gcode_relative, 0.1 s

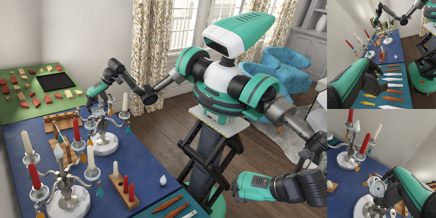R 544 -271 306, -1 4 -100, 98 -18 -2, 33, tips 15 13 124, 15 77 125, 6 45 62, -10 43 56, -22 42 51. L 399 422 347, -23 -17 -96, -40 91 -6, 14, tips 16 -26 124, 15 -67 125, 6 -43 74, -10 -40 66, -21 -39 59. Base. Camera 897 590 891, -56 -64 -52, -78 62 9

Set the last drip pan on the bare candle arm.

T1 G91 G1 X4.9 Y-24.1 Z-2.7 A-0.1 B0.3 C-0.8 S17.8
T2 G91 G1 X0.0 Y0.0 Z0.0 A0.0 B0.0 C0.0 S13.3
